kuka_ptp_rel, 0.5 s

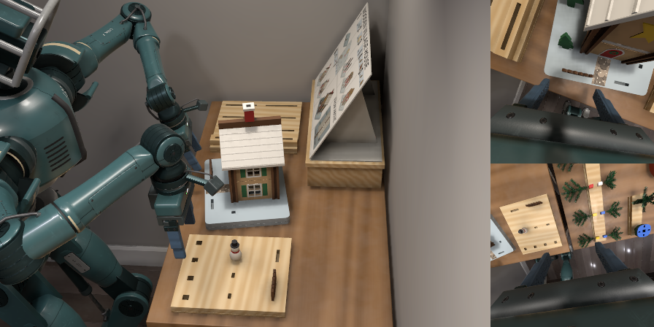R joints 114 56 -93 99 -77 102 -136, 456 -287 320, 7 0 -100, 0 -100 0, 84. L joints 99 72 -122 139 -127 70 -94, 356 271 88, 34 6 -94, 17 -98 0, 84. Torso joints 395. Base. Camera 739 -1220 1202, -13 79 -60, 99 12 -6

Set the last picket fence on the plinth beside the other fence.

R: PTP_REL {A1 -8.32, A2 -10.39, A3 -2.40, A4 -3.30, A5 -10.63, A6 -14.07, A7 6.05}
L: PTP_REL {A1 8.05, A2 23.57, A3 0.31, A4 -2.99, A5 8.61, A6 -0.75, A7 -29.25}
SET_torso({t1 -3.1})
